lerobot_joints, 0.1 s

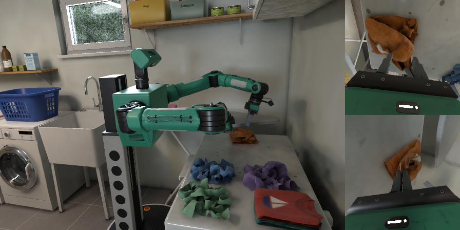R joints 96 19 -100 112 -117 46 -70, 533 130 84, 33 60 -73, -5 79 62, 3. L joints 105 30 -105 80 117 -96 -130, 620 171 120, -30 -2 -95, 4 -100 1, 50. Torso joints 554. Base. Camera 531 -1210 551, -24 93 -26, 97 24 -6
{"right_j1.pos": 95.6, "right_j2.pos": 18.8, "right_j3.pos": -99.8, "right_j4.pos": 111.6, "right_j5.pos": -117.5, "right_j6.pos": 46.1, "right_j7.pos": -69.6, "right_grip.pos": 3, "left_j1.pos": 104.8, "left_j2.pos": 30.2, "left_j3.pos": -105.1, "left_j4.pos": 80.3, "left_j5.pos": 117.4, "left_j6.pos": -95.9, "left_j7.pos": -129.9, "left_grip.pos": 46, "t1.pos": 554.0, "forward.pos": 0.0, "left.pos": 0.0, "turn_left.pos": 0.0}

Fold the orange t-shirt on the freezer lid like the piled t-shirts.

{"right_j1.pos": 95.2, "right_j2.pos": 18.6, "right_j3.pos": -100.9, "right_j4.pos": 114.3, "right_j5.pos": -128.1, "right_j6.pos": 47.7, "right_j7.pos": -64.5, "right_grip.pos": 0, "left_j1.pos": 103.0, "left_j2.pos": 29.2, "left_j3.pos": -105.5, "left_j4.pos": 79.1, "left_j5.pos": 120.6, "left_j6.pos": -99.5, "left_j7.pos": -129.6, "left_grip.pos": 46, "t1.pos": 555.1, "forward.pos": -0.1, "left.pos": 0.1, "turn_left.pos": 0.0}
